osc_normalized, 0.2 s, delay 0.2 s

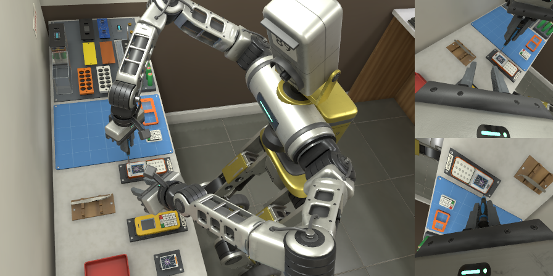R 465 -118 114, 0 0 -100, 79 62 0, 16. L 461 43 139, 37 -67 -64, -88 -48 0, 34. Base. Camera 572 534 1006, -30 -54 -78, -93 34 12

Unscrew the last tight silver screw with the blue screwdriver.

[-0.005, 0.005, 0.000, -0.010, 0.008, -0.641, 1.00, 0.000, 0.000, 0.000, 0.000, 0.000, 0.000, 0.38, 0.000, 0.000, 0.000]
